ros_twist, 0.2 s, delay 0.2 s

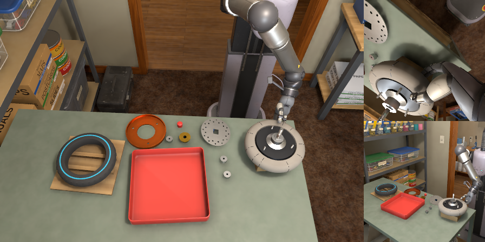R 479 18 75, 96 -26 -10, -10 3 -99, 52, tips 12 7 104, 20 72 105, 5 72 105, -9 34 55. Base. Camera 1129 -301 984, -58 -3 -81, -5 100 0

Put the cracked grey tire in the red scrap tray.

twist: {linear: {x: 0.000, y: 0.000, z: 0.000}, angular: {x: 0.00, y: 0.00, z: 0.00}}
gripper: {position: 0.040}
thumb: {thumb_x: 0.000, thumb_y: 0.008, thumb_z: 0.000}
index: {index_x: 0.000, index_y: -0.012, index_z: 0.000}
middle: {middle_x: 0.000, middle_y: -0.012, middle_z: 0.000}
ring: {ring_x: 0.000, ring_y: 0.000, ring_z: 0.000}
cmd_vel: {linear: {x: 0.000, y: 0.000}, angular: {z: 0.00}}
